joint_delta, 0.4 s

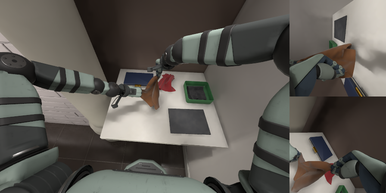R joints 147 -3 28 99 18 -11 -2, 557 -32 270, 0 0 -100, 97 24 0, 0, tips 12 34 105, 20 40 105, 5 41 105, -8 36 47. L joints 119 32 31 112 -5 9 -124, 528 84 129, 61 -2 -79, 3 100 0, 0, tips 13 -37 105, 20 -40 105, 6 -39 106, -8 -36 47. Torso joints 787. Base. Head 5 54. Camera 127 7 670, 58 5 -81, 8 -100 0

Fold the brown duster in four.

Rt505532482i495484492m498485490r500500500 L559516491463543361558500t504466481i494514492m497516488r500501500 B500500500
